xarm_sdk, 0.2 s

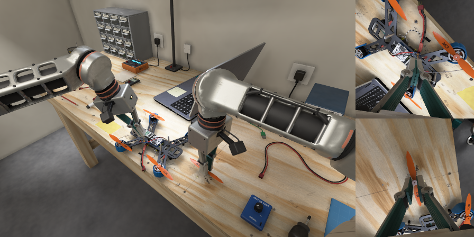R 492 -358 47, 1 0 -100, -64 77 -1, 11. L 637 -161 78, 9 -31 -95, 26 93 -28, 0. Camera 168 -259 504, 77 -5 -63, -9 -100 -3
right.set_servo_cartesian([491.5, -358.2, 46.5, -179.6, 0.3, -140.5])
right.set_gripper_position(63)
left.set_servo_cartesian([637.5, -161.1, 77.6, -163.7, 9.4, 167.3])
left.set_gripper_position(0)

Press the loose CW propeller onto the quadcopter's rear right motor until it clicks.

right.set_servo_cartesian([533.5, -348.6, 80.7, -180.0, -0.1, -128.1])
right.set_gripper_position(0)
left.set_servo_cartesian([638.4, -161.1, 66.6, -164.2, 8.8, 167.3])
